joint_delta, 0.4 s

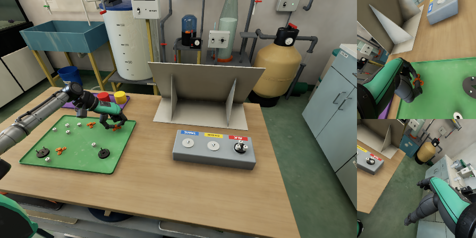R joints 35 112 -26 137 84 -54 44, 381 -321 257, -1 0 -100, 100 0 -1, 96, tips 15 -12 123, 21 106 124, 4 106 125, -13 107 122, -28 104 102. L joints 37 55 -29 62 91 -67 -63, 526 440 21, -1 1 -100, -69 73 2, 2, tips 18 -34 106, 18 -57 108, 7 -44 70, -10 -40 62, -21 -39 56. Torso joints 328. Base. Head 17 39. Camera 103 26 532, 71 23 -66, 30 -96 -1

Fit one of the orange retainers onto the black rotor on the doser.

R502501501500503499499500t500500500 L506516471639485495598498t499498498i500503498m500500497r500500498l500499498 T499 B500500500
